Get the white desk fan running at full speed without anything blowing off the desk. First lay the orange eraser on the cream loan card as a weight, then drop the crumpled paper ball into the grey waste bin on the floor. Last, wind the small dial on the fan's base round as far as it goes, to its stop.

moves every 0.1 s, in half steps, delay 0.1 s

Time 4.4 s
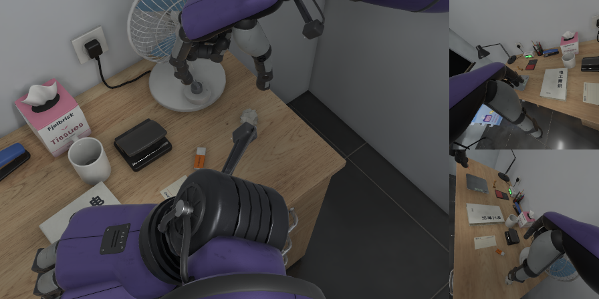C559 R492683403500600500401500511086t527500718i526648720m511576630r483570616l463568605e645646413 L463678305500600500599500487168t526518716i537318718m507317719r478316713l451319680e522589179

R459498491501500508500t500511500i500489500
R478496495t500510500i500488499
Rt500511500i500488492
Rt500511500i501488485
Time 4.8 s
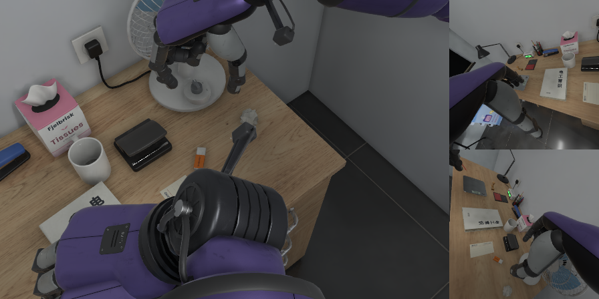C559 R483683402498600501401498511061t527516718i527630717m511576630r483570616l463568605e635646411 L463678305500600500599500487168t526518716i537318718m507317719r478316713l451319680e522589179

Rt499511500i502488481
R504500499t499511500i502490487
Rt500511499i501497494
Rt500511492i500498498
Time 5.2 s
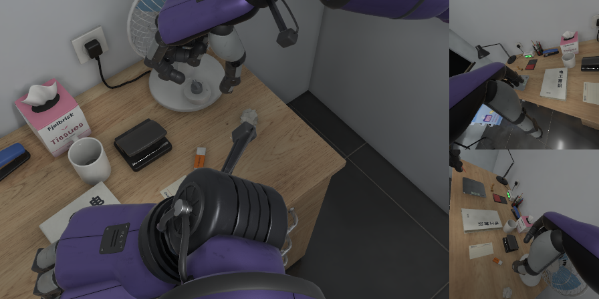C559 R483683401497600501401497511041t526529718i529617699m511576630r483570616l463568605e637646410 L463677305500600500599500487168t526518716i537318718m507317719r478316713l451319680e522589179

R502500500t501512487i500498499 L502500500e504512513
R502508500t502511482e472506496 L502508500e515540512
R502518500t502511485e474516499 L504520499e525568513
R502530498t501507497i500498500l500500499e474526499 L504532499e529584514
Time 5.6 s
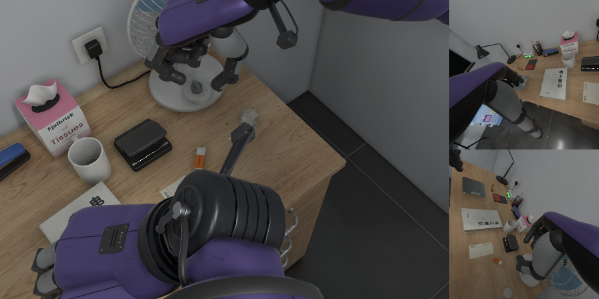C559 R483685402497600501401497511024t528545699i529616698m511576630r483570616l463568605e637648410 L463679305501600500599499487168t526518716i537318718m507317719r478316713l451319680e525597179

R502538498t499503504i501491497m500500496r500501496l500501497e476534499 L504540499e530590516
R502546500t499496504i500499500m499500500r500500501l501500500e478538499 L504548501e532590518
R504548501t501500494m500500501r500500501l501500501e478538499 L504552499e530586520
R504546501t501502493e478538499 L504548499e524576519
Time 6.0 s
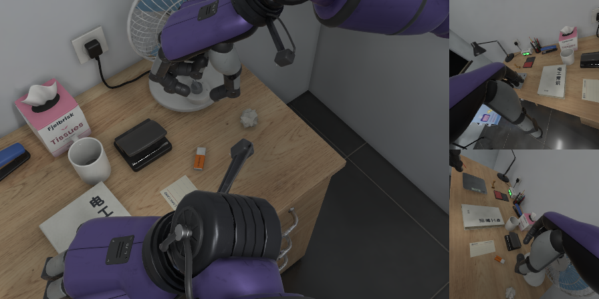C559 R483695401497600501401497511023t528545701i529613697m511576629r483570615l463568604e637657411 L463690305501600500599499487168t526518716i537318718m507317719r478316713l451319680e531616181

R502540500t501504495e476538499 L502542498e520568517
R502536500t501503499e474538499 L502540500e518564518
R502538498e474538497 L504542501e516562518
R502538498e476538499 L504538501e514560518
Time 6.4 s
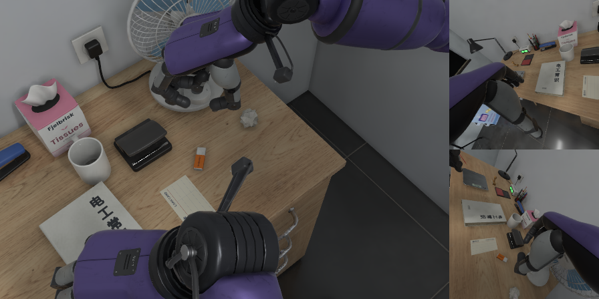C559 R483704402497600501401497511019t529550696i529614698m511576630r483570616l463568604e637663412 L463698305501600500599499487168t526518716i537318718m507317719r478316713l451319680e535627181

R502538500e476538499 L504538501e514560518
R502538500e476538499 L502538498e514558520
R502540500e476538497 L504542499e516558520
R502538500e476536497 L502538500e514556520
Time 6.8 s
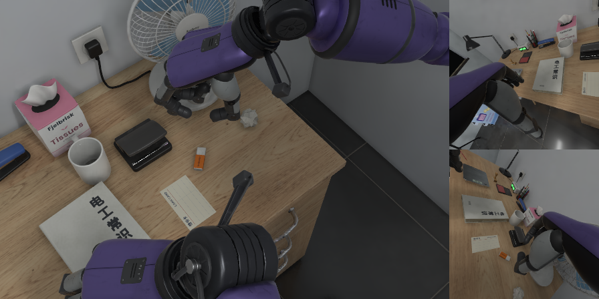C559 R483714401497600501401497511019t530550696i529614698m511576630r483570616l463568604e637675412 L463708305501600500599499487168t526518716i537318718m507317719r478316713l451319680e539645183

R504536501e476536499 L502536500e512554520
R504538501e478538499 L502540500e514556520
R502540498e478538499 L504542501e516558520
R502540498e476538499 L504538501e515558522
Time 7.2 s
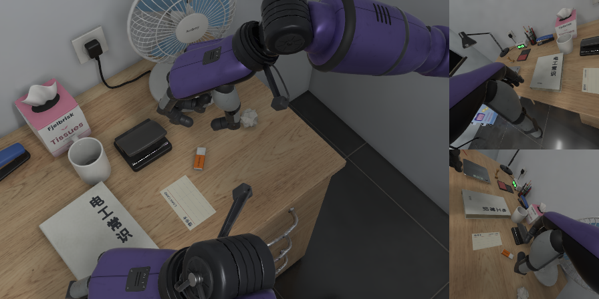C559 R483722401497600501401497511019t530550696i529614698m511576630r483570616l463568604e637681413 L463716305501600500599499487168t526518716i537318718m507317719r478316713l451319680e542654185

R502538500e476538499 L502538498e517560522
R504538501e478538499 L502538498e521562525
R502532500e476536501 L504534501e521560527
R502524498e474532501 L502524500e519554529
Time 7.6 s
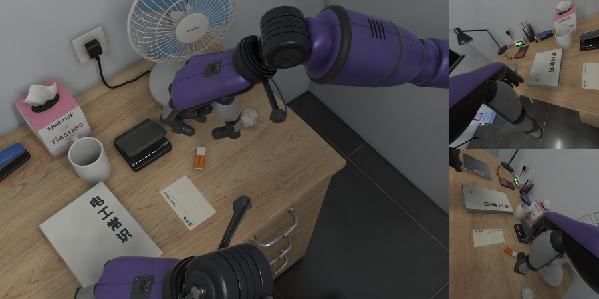C559 R483730402497600501401497511019t530550696i529614698m511576630r483570616l463568604e637690414 L463725304501600500599499487168t526518716i537318718m507317719r478316713l451319680e547669188

R502510498e474518501 L502512500e519538529
Le513518524
R500496500
hold
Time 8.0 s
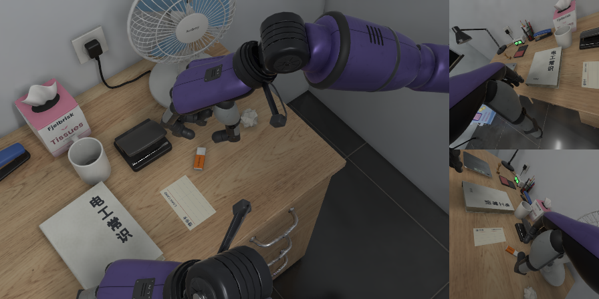C559 R483732401496600501401496511019t530550696i529614698m511576630r483570616l463568604e636695415 L463727305501600501599500487168t526518716i537318718m507317719r478316713l451319680e552678191

hold
hold
R499512496
R495526489
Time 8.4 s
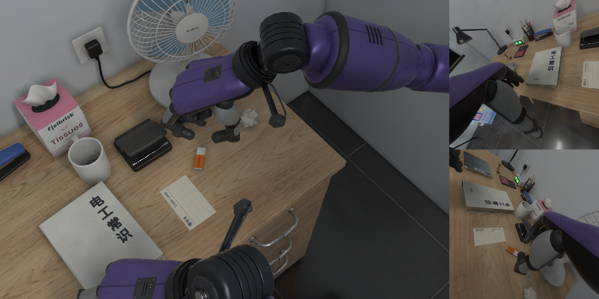C559 R482734401497600501401497511019t530550696i529614698m511576630r483570616l463568604e636695414 L463727305500600500599500487168t526518716i537318718m507317719r478316713l451319680e552678191

R490544483
R488552480
R492554485
R497550492499502504500
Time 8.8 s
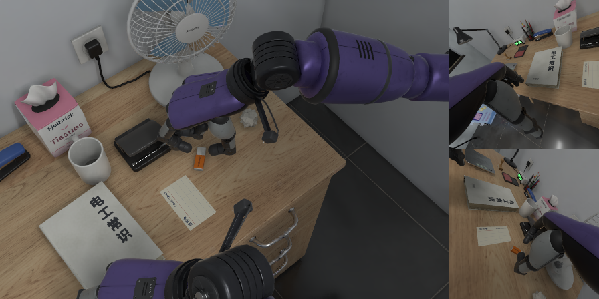C559 R480745398498600501401498511019t530550696i529614698m511576630r483570616l463568604e635696410 L463728305500600500599500487168t526518716i537318718m507317719r478316713l451319680e552678191

R501540496
R502528500
R504518501
R504514501
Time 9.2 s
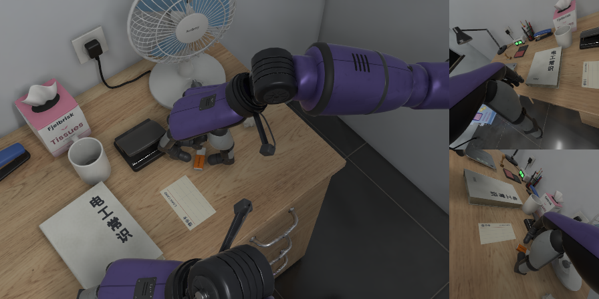C559 R480752397497600500401497511019t530550696i529614698m511576630r483570616l463568604e637698408 L463728305500600500599500487168t526518716i537318718m507317719r478316713l451319680e552678191

R502508500
hold
hold
hold
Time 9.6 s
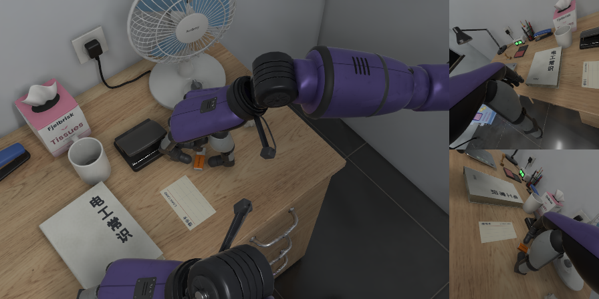C559 R480753397496600500401496511019t530550696i529614698m511576630r483570616l463568604e638698408 L463728305500600500599500487168t526518716i537318718m507317719r478316713l451319680e552678191

hold
hold
hold
R502496498
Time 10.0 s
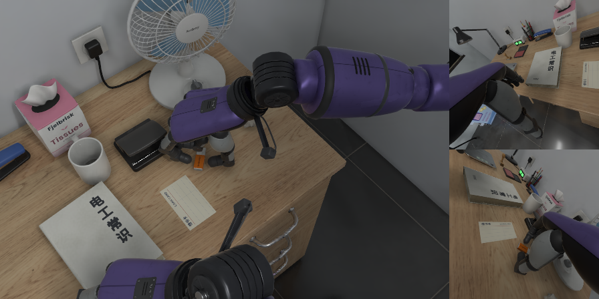C559 R479753397496600500401496511019t530550696i529614698m511576630r483570616l463568604e638698408 L463728305500600500599500487168t526518716i537318718m507317719r478316713l451319680e552678191

hold
hold
hold
R502500500
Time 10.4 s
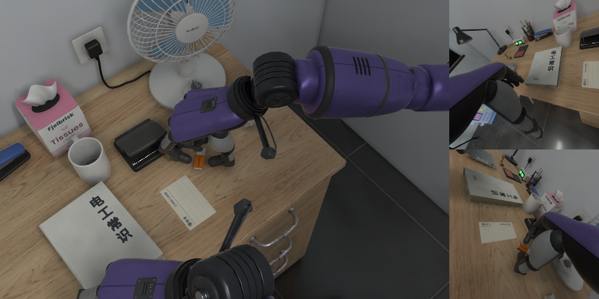C559 R480753397496600500401496511019t530550696i529614698m511576630r483570616l463568604e638698408 L463728305500600500599500487168t526518716i537318718m507317719r478316713l451319680e552678191

R502502500
R502502500
R502502500
R502502500
